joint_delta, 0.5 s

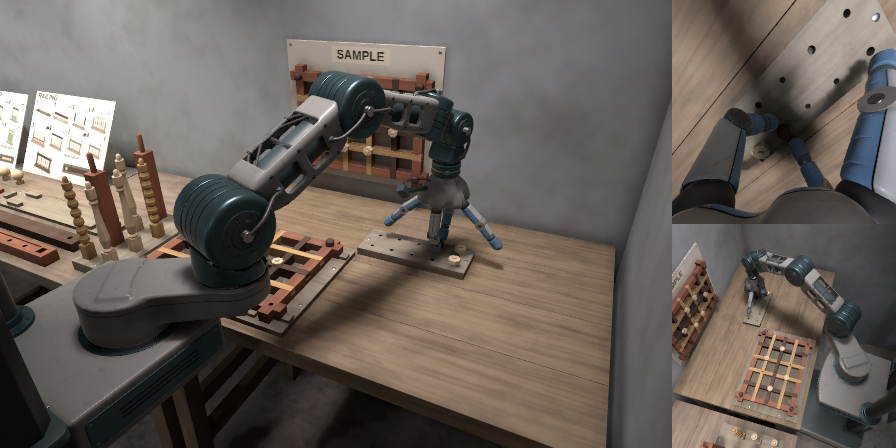R joints 50 -35 55 62 0 63 -22, 657 -260 845, 0 0 -100, 99 12 0, 28, tips 0 -24 158, 124 0 138, 0 24 158, -124 0 138. Torso joints 572. Base. Camera -240 -611 1410, 71 51 -48, 56 -82 -3

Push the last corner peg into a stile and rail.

R501495500505508493496489t500506500i500500501m500495500r501500501 B500500500
